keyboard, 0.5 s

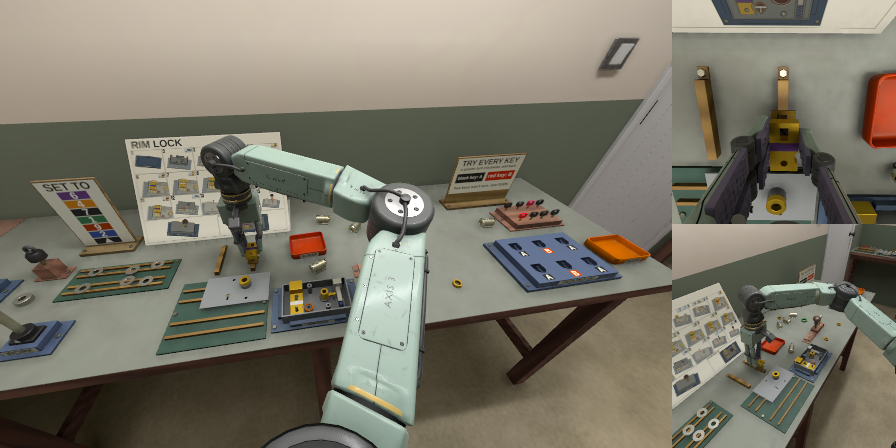R -224 438 470, 0 100 0, 99 0 16, 27. Base. Camera 491, 0 61 79, 100 0 0

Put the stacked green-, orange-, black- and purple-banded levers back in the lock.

> d61 r12 s67 x12
